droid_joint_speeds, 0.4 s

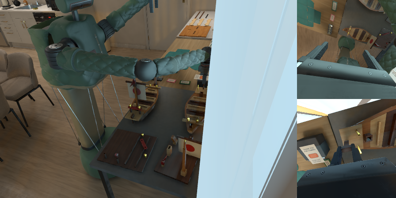R joints 87 0 -97 66 -90 82 -116, 860 231 136, 0 0 -100, 3 -100 0, 29. L joints 130 51 -88 120 -52 105 -98, 523 198 623, 0 0 -100, 14 -99 0, 110. Torso joints 700. Camera 1043 -1044 907, -36 73 -58, 92 39 -8

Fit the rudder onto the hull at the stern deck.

[-0.06, -0.01, -0.03, -0.03, -0.03, -0.05, -0.01, 1.00, 0.00, 0.00, 0.00, 0.00, 0.00, 0.00, 0.00, 0.00, 0.000]
